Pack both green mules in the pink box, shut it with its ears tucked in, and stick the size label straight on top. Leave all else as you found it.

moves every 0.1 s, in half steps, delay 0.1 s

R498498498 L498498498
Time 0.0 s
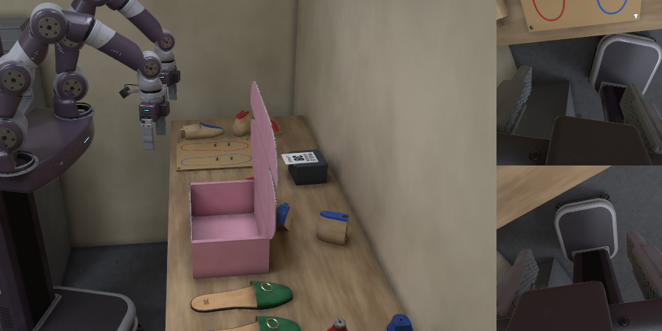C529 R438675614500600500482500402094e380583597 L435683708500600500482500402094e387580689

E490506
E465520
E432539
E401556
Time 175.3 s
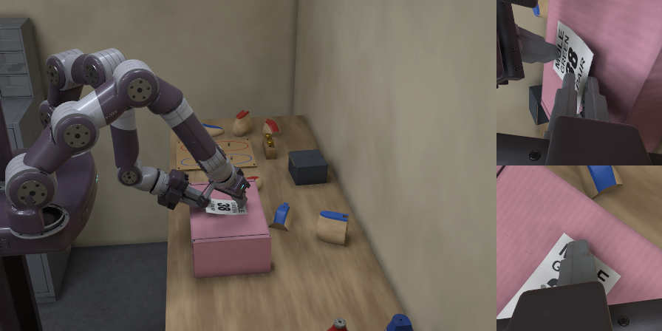C529 R503704577534583545580500440000e444601536 L478702572586550511451587494011e419606573

L488498501
L488498501
L490500499
L490500499
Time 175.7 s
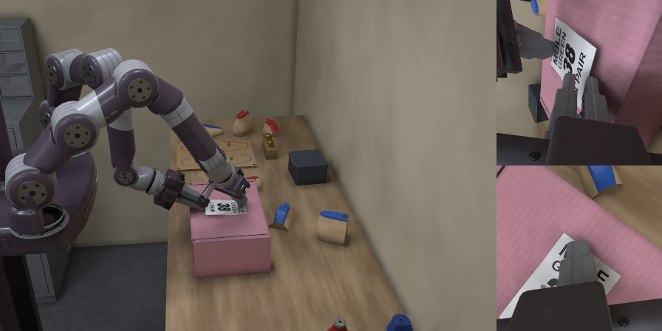C529 R503704577534583545580500440000e444601536 L476702572586550511451587494011e418605572

L490500499
L490500501
hold
hold
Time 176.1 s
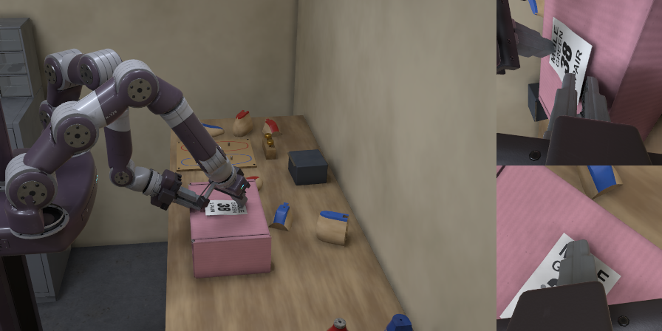C529 R503704577534583545580500440000e444601536 L474702572586550511451587494011e417605571

hold
L493488505
L487478509
L482472514
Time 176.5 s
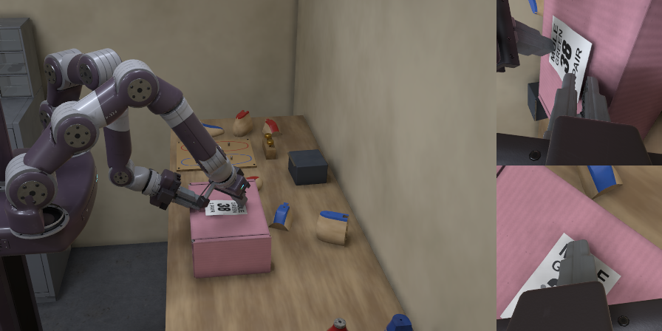C529 R503704577534583545580500440000e444601536 L473700572586550511451587494011e415603572

L479470522500502500500
L480472534500502502500
L485478545500504502500
L486482557
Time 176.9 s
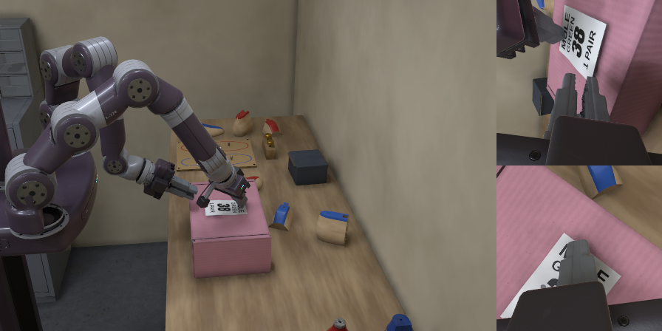C529 R503704577534583545580500440000e444601536 L469695578586550510450586494011e412597579

L483482564500504500500
L485486565500504502500
L489492563500504502500
L493494562
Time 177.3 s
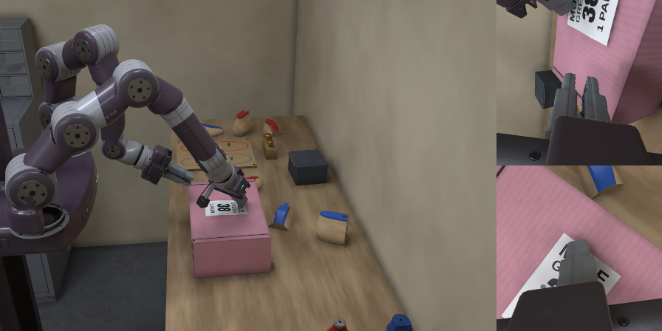C529 R503704577534583545580499440000e444601536 L465692591585552507449586496011e412593590

L493494562500504500500
L493496562500504502500
L493498560500504502500
L494498558
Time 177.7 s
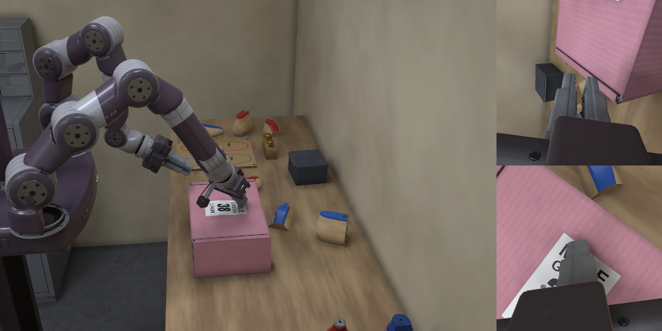C529 R503704577534583544580499440000e444601536 L464691604585552504448585497011e413592603

L496498552500502500500e488498553
L497498542502502500500
L497498530502502500500
L496500516
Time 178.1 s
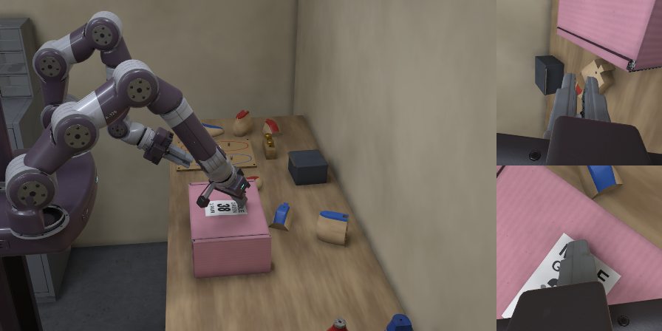C529 R503704577534583544580499440000e444602536 L463691614585553502447585499011e411592613

hold
L500500500
hold
hold
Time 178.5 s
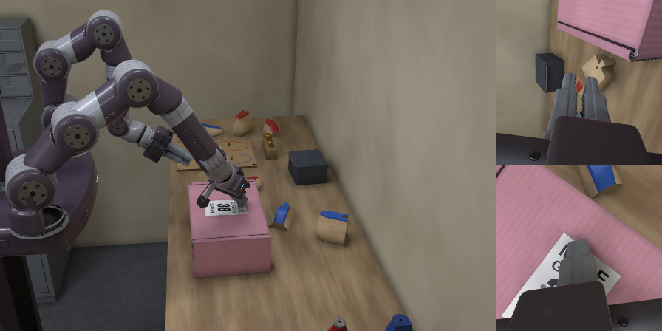C529 R503704577534583544580499440000e444602536 L463691615585553502447585499011e411592613

hold
R496512500
R494512501
R490512501
R486510500
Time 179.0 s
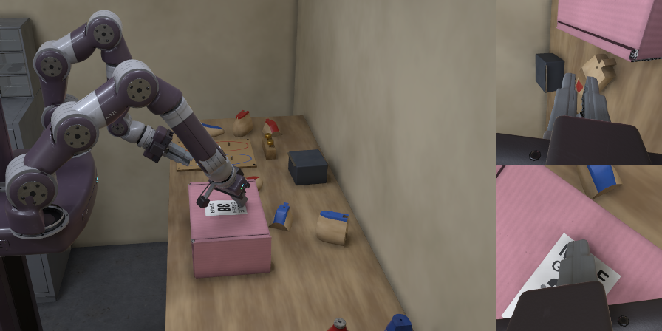C529 R503704577534583544580499440000e444601536 L463691615585553502447585499011e411592613

R480510498
R478510498 L498498500
R500498500500500500500
hold
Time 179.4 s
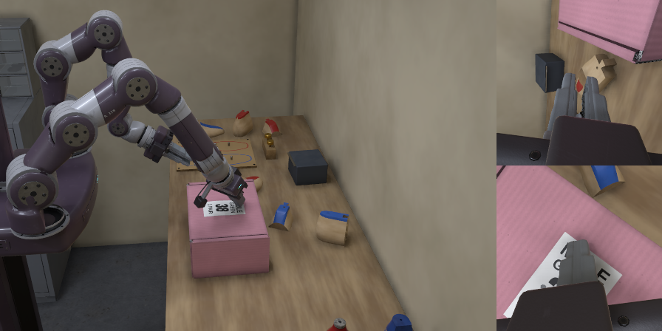C529 R501704577534583544580499440000e443601536 L463691615585553502447585499011e411592613

hold
hold
hold
hold
R498494500
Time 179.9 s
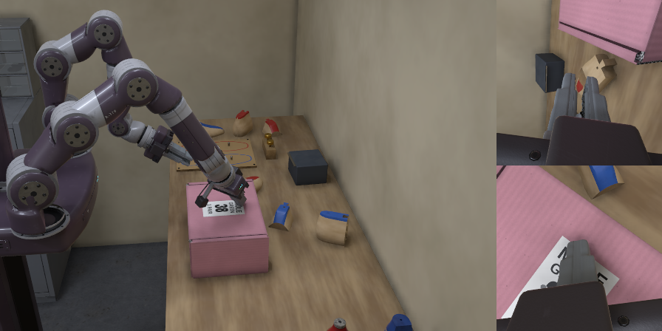C529 R502704577534583544580499440000e443601536 L463691615585553502447585499011e410592613

R498492500
R496490500
R494490497
R490492497
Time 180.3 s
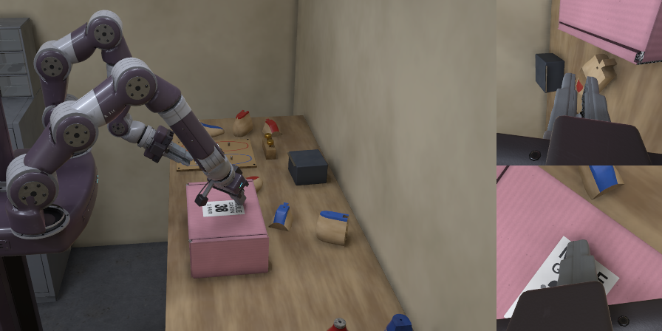C529 R502703578534583544580499440000e443600536 L463691615585553502447585499011e410592613

R488494497
R482494496
R480496496
R480496498
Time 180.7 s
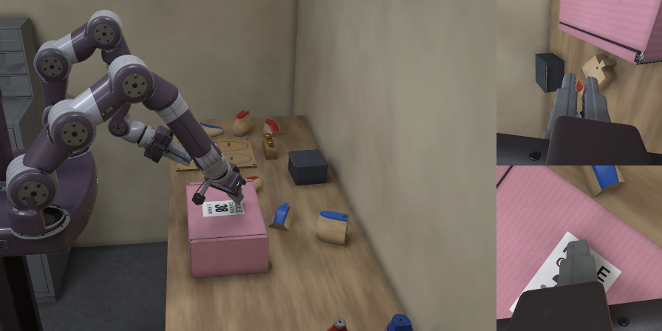C529 R499702577534583544580499440000e441598535 L463691615585553502447585499011e411592613

R478498498
R478500498
R478502496
R480500496
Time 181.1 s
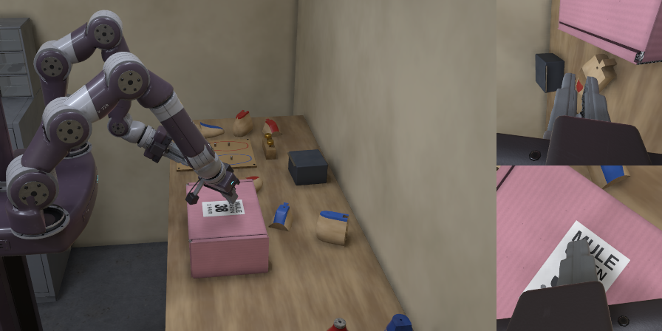C529 R495701577534583544580499440000e438597535 L463691615585553502447585499011e411592613

R480502496
R482502498
R486504498
R492508499
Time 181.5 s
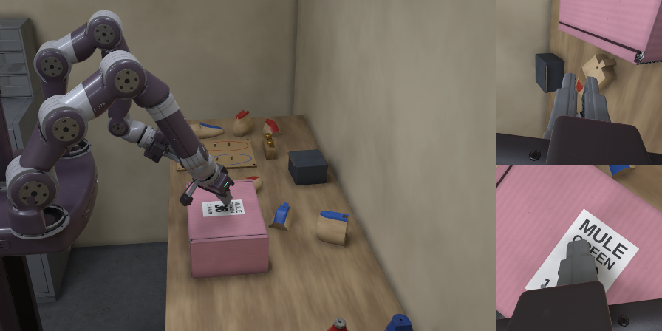C529 R491702576534583544580499440000e437596535 L463691615585553502447585499011e411592613

R496512500
R498514498
R500512498
R500512498
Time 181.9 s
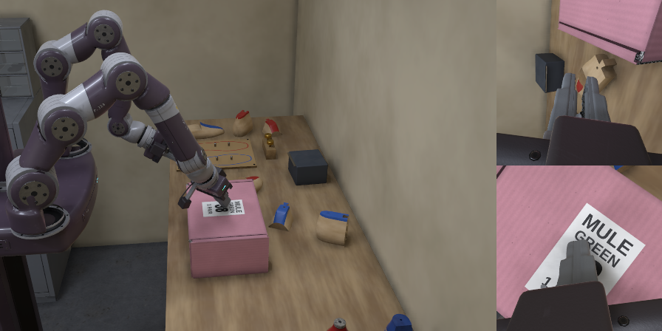C529 R491704576534583545580499440000e438598536 L463691615585553502447585499011e411592613

R500514498
R500516498
hold
hold
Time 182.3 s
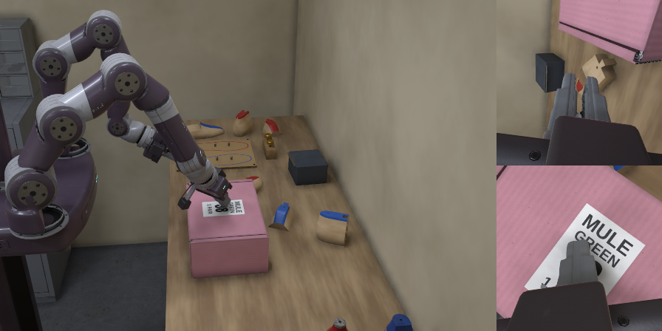C529 R491704576535582545580499440000e438598535 L463691615585553502447585499011e411592613

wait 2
R500512500
R498508500
R498502500
R498496500
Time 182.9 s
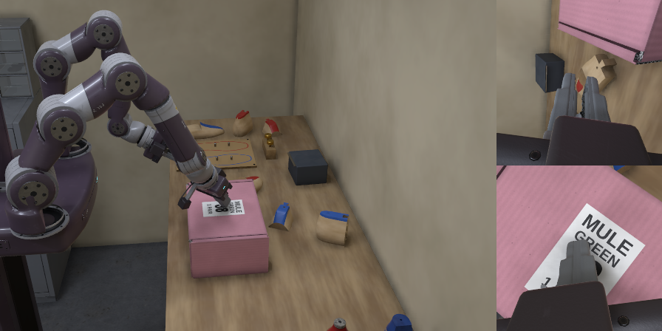C529 R491704576534583545580499440000e438597536 L463691615585553502447585499011e411592613

R498490500
R496486500
R494488499
R490492499
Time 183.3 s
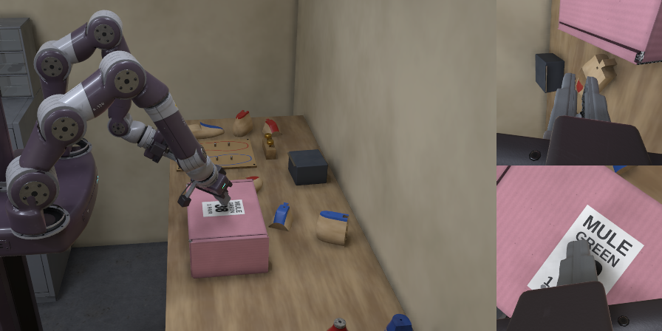C529 R491702576534583545580499440000e437596535 L463691615585553502447585499011e410592613

R486494496
R483494494
R480496496
R480498498
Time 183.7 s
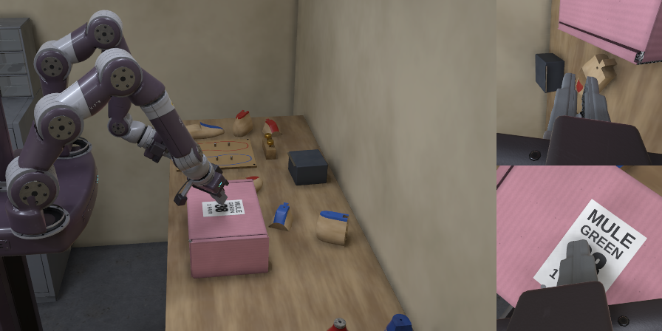C529 R488701576534583544580499440000e435594535 L463691615585553502447585499011e411592613

R480498498
R480500496
R480502496
R480504498
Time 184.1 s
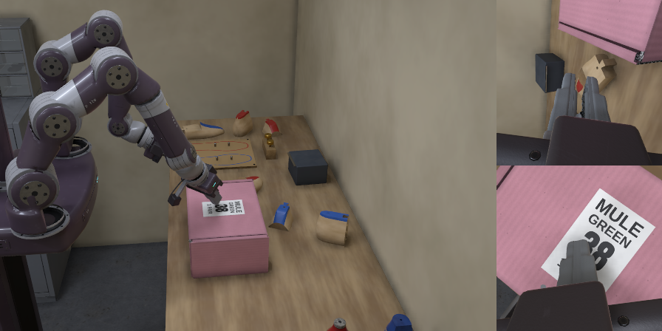C529 R484702575534583544580499440000e433594535 L463691615585553502447585499011e411592613

R482502498
R486504498
R494508499
R496514498
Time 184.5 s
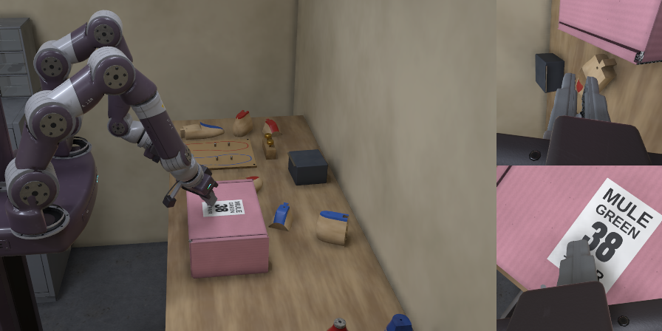C529 R481703575534583544580499440000e432594535 L463691615585553502447585499011e411592613

R498514498
R498512498
R498512498
R498516498
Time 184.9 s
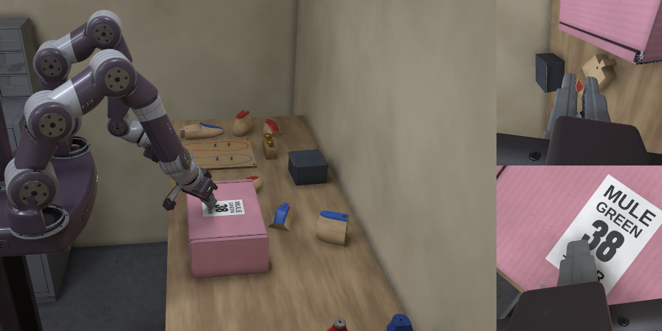C529 R481704575535582545580499440000e432595535 L463691615585553502447585499011e411592613

hold
hold
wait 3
R498512498
R498508498
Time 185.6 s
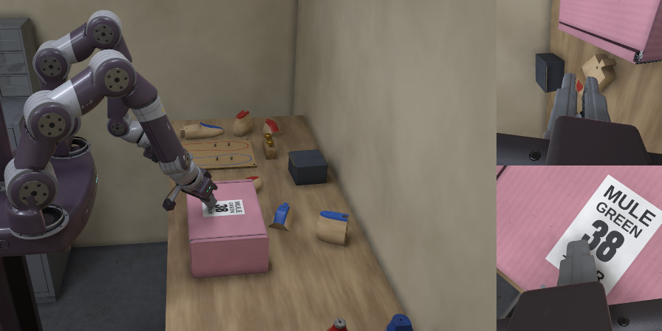C529 R481704575535582545580499440000e432595535 L463691615585553502447585499011e411592613

R498502498
R498494498
R498486498
R498480498
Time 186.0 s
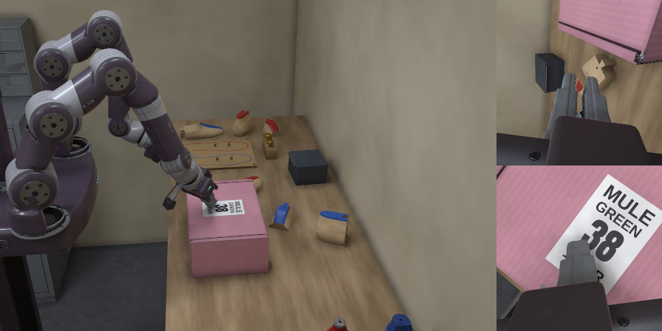C529 R481703575534583545580499440000e432594535 L463691615585553502447585499011e411592613

R498480500
R498482500
R498484500
R498488500
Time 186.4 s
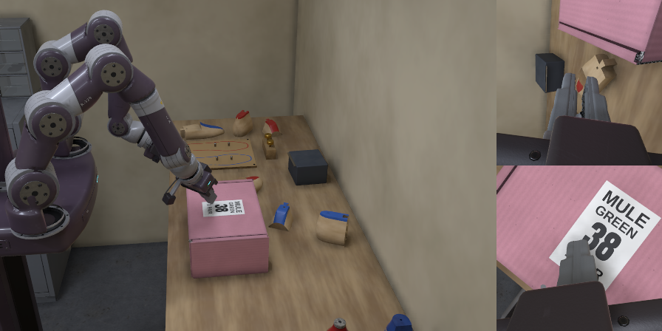C529 R481699575534583544580499440000e430592534 L463691615585553502447585499011e411592613

hold
hold
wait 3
R498498498
R498498496
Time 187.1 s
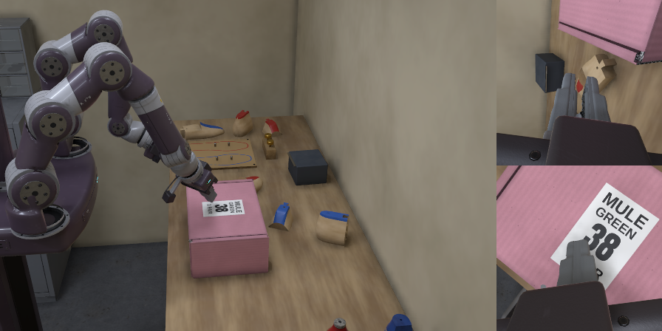C529 R481699575534583544580499440000e430591534 L463691615585553502447585499011e411592613

hold
hold
hold
R495490491500500500540 L496498500500500500540
R492480479500500500540 L496496502500500500540
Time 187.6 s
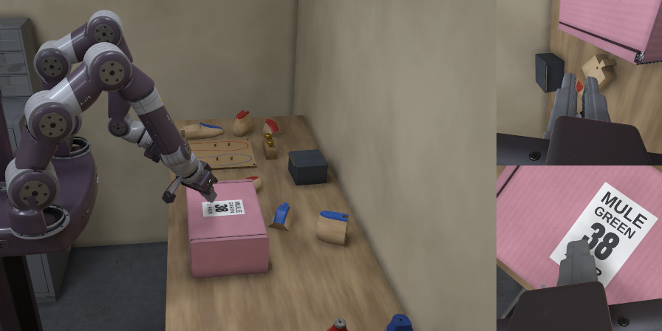C529 R481698574534583544580499440000e430591533 L463691615585553502447585499012e411592613

R488470466500500498540 L494492503500500500540
R483466458500500500540 L494490503500500500540
R482468450500500500540 L494490503500500500540
R484472444500502500527 L493490505500500500513
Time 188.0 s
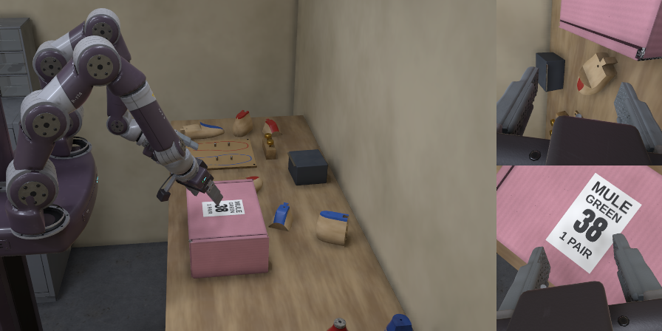C529 R478692566534583545580499440080e425585527 L462689616585553502447585499092e409590614

R484480442500504500500 L493492505
R483488440498506502500 L493492505
R481492435498508502500 L493490507
R481492433498508502500 L493490507
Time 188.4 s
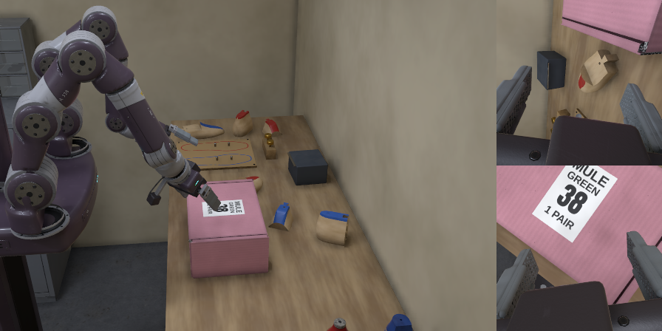C529 R475689553536583543578499437094e420581520 L461688617585553502447585499094e406589615

R482494432498508502500 L493490505
R482496430498508502500 L495490506
R480496429498508502500 L495490506
R482496430498508502500 L495492506
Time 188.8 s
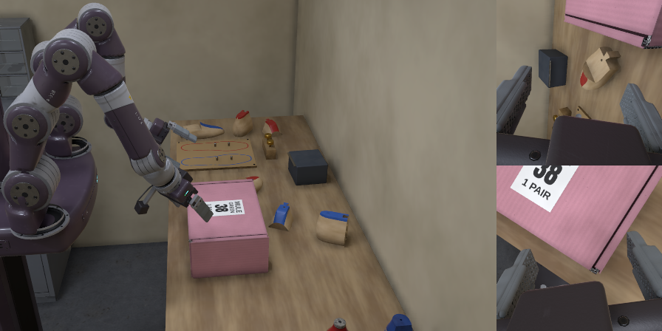C529 R471688538537584540574500433094e416579514 L460686619585553502447585499094e404587616

R482498432498508502500 L493492505
R481500437498508502500 L495494506
R484500450498506502500 L495494506
R488500462498504502500
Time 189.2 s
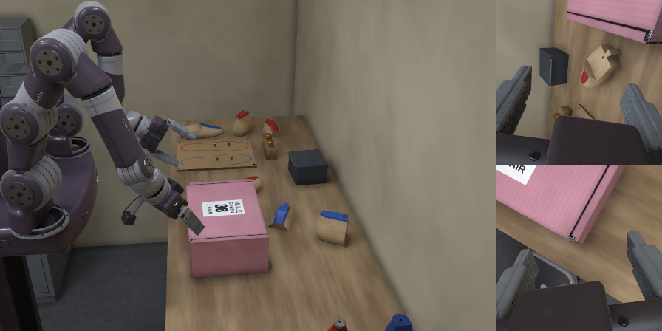C529 R468687526538584538570500429094e413578509 L460685620585553502447585499094e402586616

R495500477
hold
hold
hold
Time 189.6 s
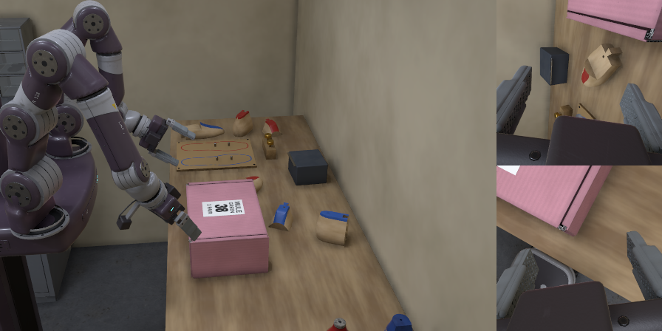C529 R467688523538585537570500428094e413578508 L459685620585553502447585499094e402586616

hold
hold
hold
L498498500
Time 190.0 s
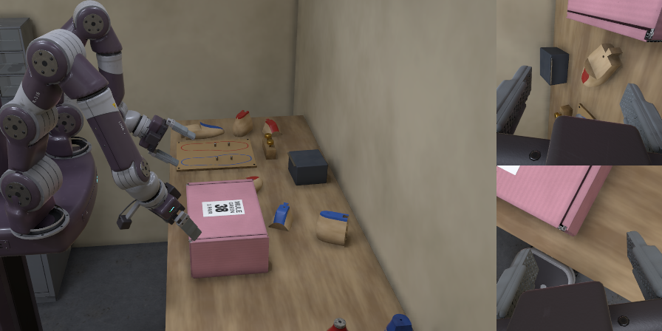C529 R467688523538585537570500428094e413578508 L459685620585553502447585499094e402586616

hold
hold
hold
hold
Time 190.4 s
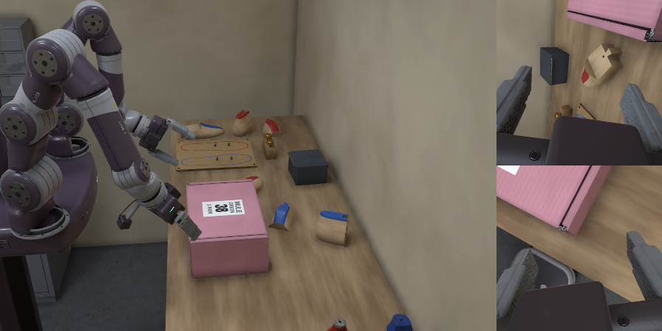C529 R467688523538585537570500428094e413578508 L459685620585553502447585499094e402586616

done
